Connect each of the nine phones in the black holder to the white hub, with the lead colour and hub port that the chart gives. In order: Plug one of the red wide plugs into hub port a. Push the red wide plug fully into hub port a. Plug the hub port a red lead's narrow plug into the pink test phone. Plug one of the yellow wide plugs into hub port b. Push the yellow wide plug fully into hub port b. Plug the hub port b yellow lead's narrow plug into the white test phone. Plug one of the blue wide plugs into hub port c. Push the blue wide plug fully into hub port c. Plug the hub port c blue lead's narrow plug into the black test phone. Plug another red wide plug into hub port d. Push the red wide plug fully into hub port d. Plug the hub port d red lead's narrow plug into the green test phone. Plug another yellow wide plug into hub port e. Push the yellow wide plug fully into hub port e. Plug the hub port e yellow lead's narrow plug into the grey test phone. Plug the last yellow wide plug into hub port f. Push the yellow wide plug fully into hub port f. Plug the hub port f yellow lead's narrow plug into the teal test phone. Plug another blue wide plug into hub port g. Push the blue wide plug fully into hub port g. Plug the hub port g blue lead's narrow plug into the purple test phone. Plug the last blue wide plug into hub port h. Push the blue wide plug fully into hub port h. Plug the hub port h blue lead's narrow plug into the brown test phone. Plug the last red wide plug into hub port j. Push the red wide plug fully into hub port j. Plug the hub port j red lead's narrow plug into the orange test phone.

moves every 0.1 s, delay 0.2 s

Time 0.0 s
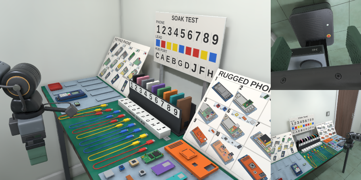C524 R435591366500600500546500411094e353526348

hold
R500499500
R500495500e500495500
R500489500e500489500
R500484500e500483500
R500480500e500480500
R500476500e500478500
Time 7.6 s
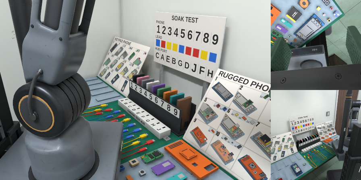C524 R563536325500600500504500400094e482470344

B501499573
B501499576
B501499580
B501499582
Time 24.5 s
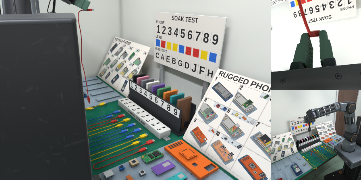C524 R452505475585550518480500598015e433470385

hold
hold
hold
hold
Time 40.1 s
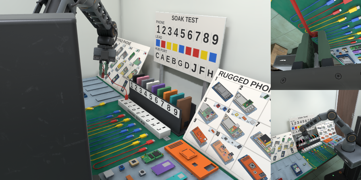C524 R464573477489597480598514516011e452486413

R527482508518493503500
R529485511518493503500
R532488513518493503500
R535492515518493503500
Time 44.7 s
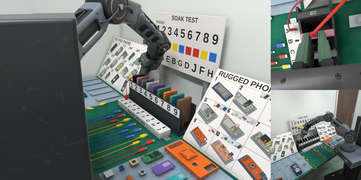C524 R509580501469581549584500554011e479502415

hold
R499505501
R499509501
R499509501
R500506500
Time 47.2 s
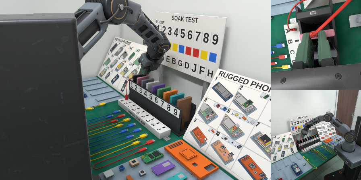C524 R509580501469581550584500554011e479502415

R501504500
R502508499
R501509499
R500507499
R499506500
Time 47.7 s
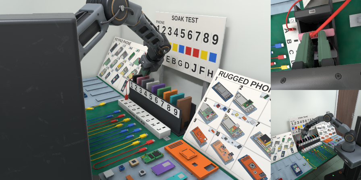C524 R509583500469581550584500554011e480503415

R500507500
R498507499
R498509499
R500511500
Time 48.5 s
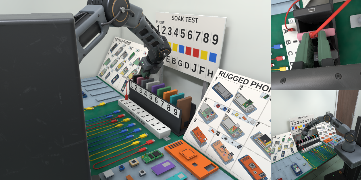C524 R509584500467579552584499554011e481504416

hold
hold
hold
R499506501
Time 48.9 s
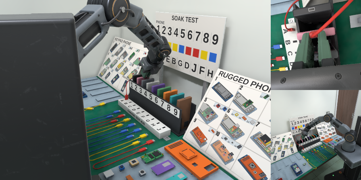C524 R509584500468579552584499554011e481504415

R499498501496500499500
R500494501494500497500
R500491501493500495500
R499491500491500494500
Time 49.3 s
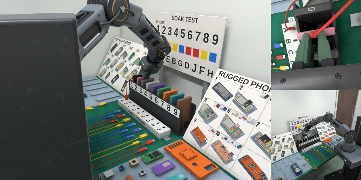C524 R509583500469582548584500554011e480503415

R500493501491500495500
R500496501495500497500
R500498500498500498500
hold
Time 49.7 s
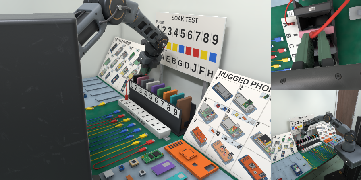C524 R509580501475589539584500554011e478503417

hold
R500501500
hold
hold
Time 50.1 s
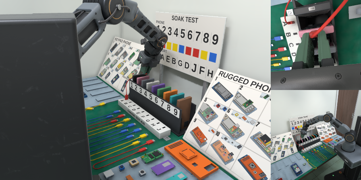C524 R509580500476589538584499554011e477502417

R500504499
R501508498
R501508498
R501506499
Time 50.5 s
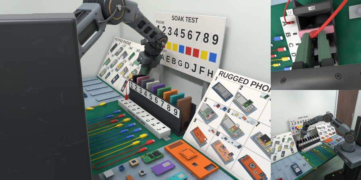C524 R509582500476589538584500554011e478503417

R500506499
R499507500
R498507499
R497508498
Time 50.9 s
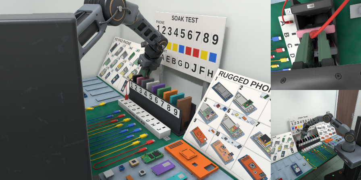C524 R509584500476589539584499554011e478503417

R500509500
R502510501
R501511500
R499511500499500500500
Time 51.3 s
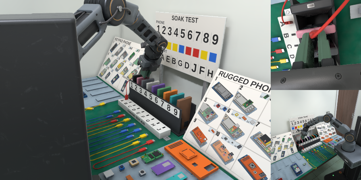C524 R509585500476589539584499554011e478504417

R499509499
hold
hold
R499505500
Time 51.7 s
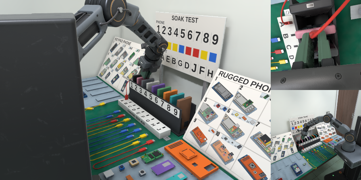C524 R509585500475588540584499554011e479504417

R499503500497500500513
R500502500
hold
hold
hold
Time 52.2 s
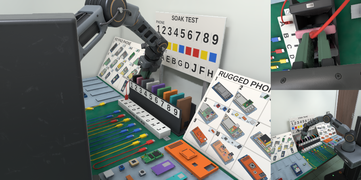C524 R509585500475589539584500554011e478504417

hold
R499497500
R501488497
R503478495500500500514
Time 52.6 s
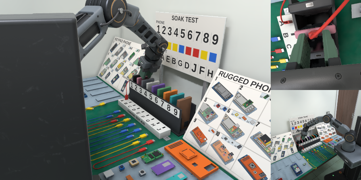C524 R509585500475589538584500554024e478505417

R503471494
R502468494
R499460493
R496452490500499499500
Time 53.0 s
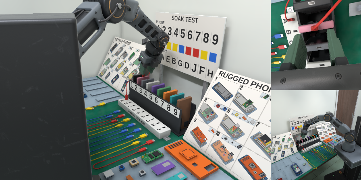C524 R510574498476589538584500554038e477499414

R492453489500495494500
R489461490499492489500
R486469492498489486500
R483474492497488485500
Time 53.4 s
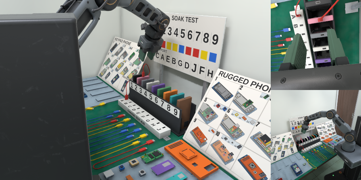C524 R508557494479590538582495557038e471489407

R479479492497488485500
R475484491498489485500
R471489491498488484500
R468493492498488484500
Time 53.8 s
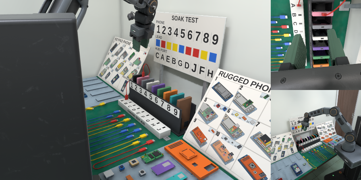C524 R499546490496595532566479572038e462481401

R467497493498488484500
R467501493498488484500
R468505494497488484500
R470508496497489485500
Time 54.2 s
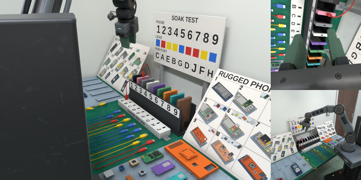C524 R487545487511595531549468581038e452474394

R473512499498489485500
R475516500498488485500
R477520501498488484500
R479524502498488484500
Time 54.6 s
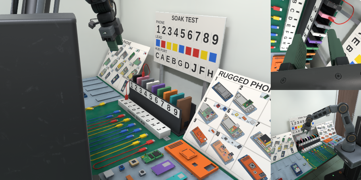C524 R474550485528591531523462589038e446473392

R482528504498488485500
R484531505498488485500
R486535507498488484500
R487538508498488484500
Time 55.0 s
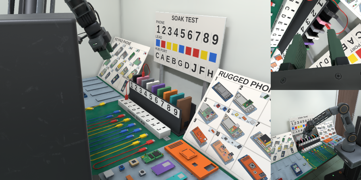C524 R467559486541584535501461592038e442475397

R489539509498488484500
R491538509498488484500
R492536508499488484500
R493534508499488484500
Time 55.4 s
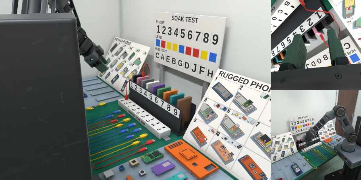C524 R462575489553574541477467591038e438482408

R494532507498488484500
R494531507498488484500
R495529507498488485500
R496527506498488484500
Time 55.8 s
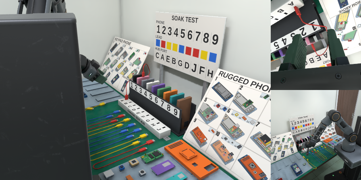C524 R459591493562560550452479585038e434491419

R497525505498488484500
R497523504499488485500
R499518503499490488500
R500512502499493491500
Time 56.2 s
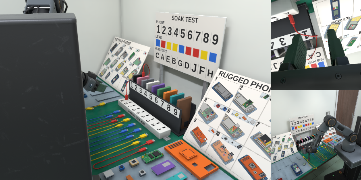C524 R457602495564547560435493575038e431502428

R500506501
R500502500500499498500
hold
hold
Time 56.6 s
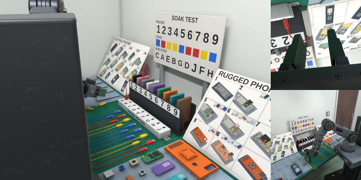C524 R457605495564542564430500571038e430507430

R498520498497506504488
R496537496495512506500
R496537497495510505500
R498523498497505503500
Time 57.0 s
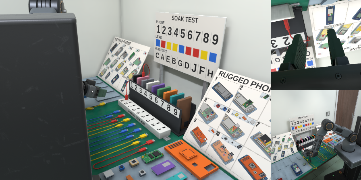C524 R456613495568547557436500577038e429512433

R500513499499502502500
R500508500
R500506500500500500475
hold
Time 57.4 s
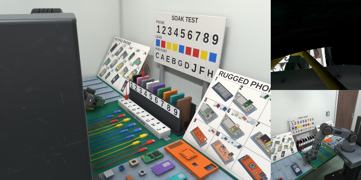C524 R456619494569550553440499580025e428517435

hold
hold
hold
hold
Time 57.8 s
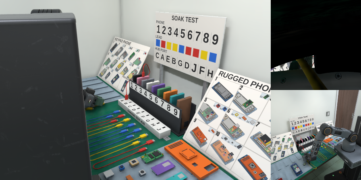C524 R455619495569549554439498579016e427517435

R501503498498500501510
R500498499498500500521
R500488499
R500474500500500499500
R503461500501500498500
R505457501502500496500
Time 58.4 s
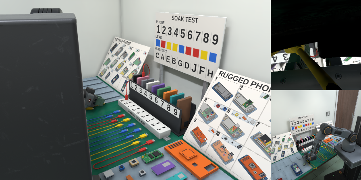C524 R455616495569549553439500579035e428512433

R506477502503500496500
R506501503503500496500
R504509503
R501504501
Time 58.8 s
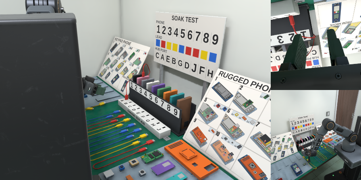C524 R457603495571545555439500579037e429507430

hold
hold
R495519499498499503489
R491536497496499506500
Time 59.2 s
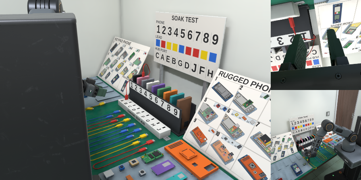C524 R458605496572543555439500579037e429508431

R493535498496499505500
R497523499498499503500
R500512499
R500507500
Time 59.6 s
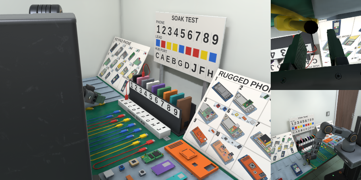C524 R455617495568549554438500579032e428515434

R500503500
hold
R500503500499500500500
R500503500499500500474
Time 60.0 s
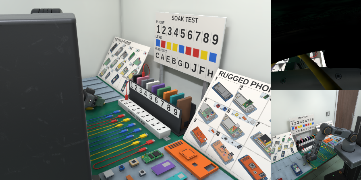C524 R455619495568549554438499578026e428516434

hold
hold
hold
hold
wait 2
